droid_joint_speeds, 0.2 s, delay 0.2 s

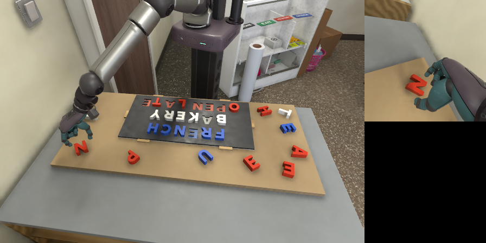R joints -5 75 -26 52 9 23 30, 785 -111 66, 0 0 -100, 85 -53 0, 38, tips 15 11 124, 15 83 125, 6 44 74, -10 40 66, -21 39 60. Torso joints 777. Base. Camera 1029 491 682, -60 -36 -71, -50 86 -2

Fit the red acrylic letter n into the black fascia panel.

[-0.01, 0.01, -0.01, -0.01, -0.01, -0.01, -0.01, 0.60, 0.000, 0.000, 0.000, 0.000, 0.000, 0.000, 0.000, 0.000, 0.000, 0.000, 0.000, 0.000, 0.000, 0.000, 0.000, 0.000, 0.000, 0.000, 0.00]
